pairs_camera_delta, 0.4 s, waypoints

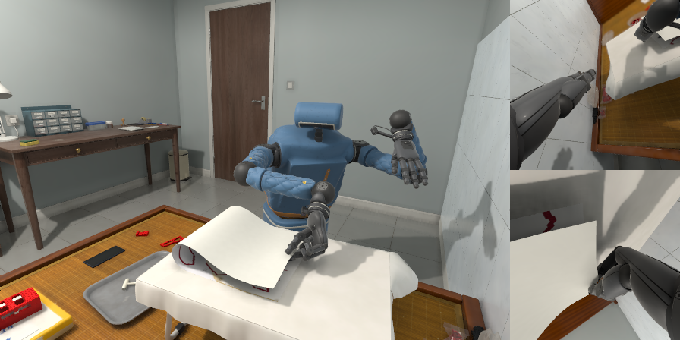R 99 224 748, -83 33 -45, 51 77 -37, 0, tips 14 38 124, 24 50 125, 6 44 67, -13 42 60. L 497 33 968, -1 96 28, 9 -28 96, 26, tips 58 -103 74, 33 -142 97, 6 -149 106, -22 -144 97. Camera 732, 1 -96 -28

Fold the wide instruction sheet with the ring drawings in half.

R: position x=-2 y=+1 z=+0 rotation rx=-0.2 ry=-0.1 rz=+0.1 grip=+1 thumb thumb_x=+3 thumb_y=+9 thumb_z=-2 index index_x=-1 index_y=-7 index_z=-4 middle middle_x=+0 middle_y=+0 middle_z=+0 ring ring_x=+0 ring_y=+0 ring_z=+0 | L: position x=+0 y=+0 z=+0 grip=-1 thumb thumb_x=+0 thumb_y=+0 thumb_z=+0 index index_x=+0 index_y=+0 index_z=+0 middle middle_x=+0 middle_y=-3 middle_z=-4 ring ring_x=+0 ring_y=+0 ring_z=+0
